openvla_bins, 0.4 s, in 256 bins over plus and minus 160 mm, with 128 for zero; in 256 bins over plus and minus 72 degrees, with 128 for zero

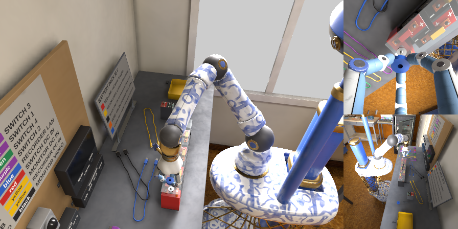R -7 254 1026, -1 73 68, 99 -9 12, 25, tips 0 -20 146, 17 10 146, -19 11 146. Base. Camera 1075, 2 -74 -67

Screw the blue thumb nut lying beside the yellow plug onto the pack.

129 129 127 128 127 127 19 128 128 128 128 128 128 128 128 128 128 128 128
